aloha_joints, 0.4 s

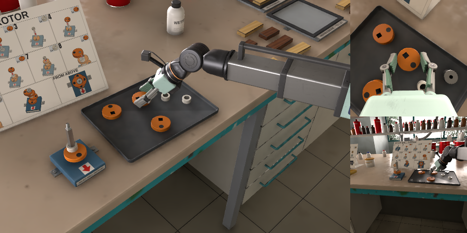R joints 70 85 122 122 15 -45 158, 380 -784 930, 39 -55 -74, -81 -58 0, 57. Torso joints 669. Base. Camera 994 -50 1746, -53 -50 -69, -72 70 4
[1.221, 1.485, 0.122, 0.122, 0.260, -0.780, 2.753, 0.59, 0.669, 0.000, 0.000, 0.000]

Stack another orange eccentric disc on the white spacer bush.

[1.164, 1.576, 0.127, 0.127, 0.263, -0.877, 2.747, 0.49, 0.669, 0.000, 0.000, 0.000]
